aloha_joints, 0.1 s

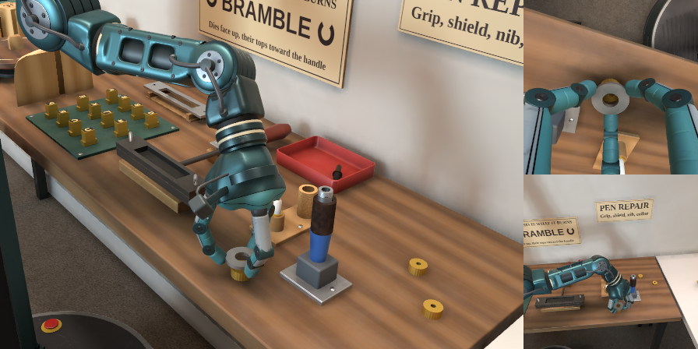R joints 14 10 81 -25 -59 -139, 468 -140 33, -1 0 -100, -66 75 0, 38, tips 0 -27 152, 23 13 153, -23 14 152. Torso joints 771. Base. Camera 622 -767 507, -18 86 -48, 97 23 5
[0.248, 0.167, 1.421, -0.440, -1.034, -2.418, 0.26, 0.000, -0.027, 0.152, 0.023, 0.013, 0.153, -0.023, 0.014, 0.152, 0.771, 0.000, 0.000, 0.000]

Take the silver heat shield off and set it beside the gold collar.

[0.248, 0.169, 1.376, -0.452, -0.992, -2.394, 0.16, 0.000, -0.020, 0.150, 0.013, 0.007, 0.148, -0.013, 0.008, 0.148, 0.771, 0.000, 0.000, 0.000]
